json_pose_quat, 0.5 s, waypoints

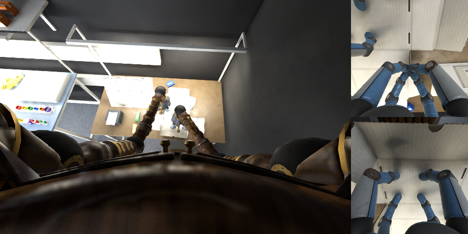R 451 -21 20, 0 0 -100, 75 66 0, 76, tips 0 -49 178, 47 1 178, 0 46 178, -48 0 178. L 583 117 62, 3 0 -100, -65 76 -3, 6, tips 0 13 176, 12 -1 175, 0 -12 176, -12 0 176. Base. Head 2 69. Camera 91 2 1111, 36 1 -93, 3 -100 0
{"right": {"position": [0.451, -0.021, 0.020], "rotation": [0.001, 0.411, 0.912, -0.001], "gripper": 0.076, "thumb": [0.000, -0.049, 0.178], "index": [0.047, 0.001, 0.178], "middle": [0.000, 0.046, 0.178], "ring": [-0.048, 0.000, 0.178]}, "left": {"position": [0.583, 0.117, 0.062], "rotation": [0.015, -0.346, 0.938, -0.008], "gripper": 0.006, "thumb": [0.000, 0.013, 0.176], "index": [0.012, -0.001, 0.175], "middle": [0.000, -0.012, 0.176], "ring": [-0.012, 0.000, 0.176]}, "base": [0.000, 0.000, 0.000], "head": [0.028, 1.198]}

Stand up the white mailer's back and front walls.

{"right": {"position": [0.447, -0.022, 0.005], "rotation": [0.002, 0.408, 0.913, 0.002], "gripper": 0.089, "thumb": [0.000, -0.051, 0.180], "index": [0.057, -0.003, 0.182], "middle": [0.001, 0.059, 0.181], "ring": [-0.054, -0.001, 0.181]}, "left": {"position": [0.529, 0.123, 0.070], "rotation": [0.125, -0.343, 0.929, -0.057], "gripper": 0.000, "thumb": [0.000, 0.007, 0.172], "index": [0.001, 0.000, 0.169], "middle": [0.000, 0.000, 0.169], "ring": [-0.001, -0.002, 0.170]}, "head": [0.026, 1.198]}
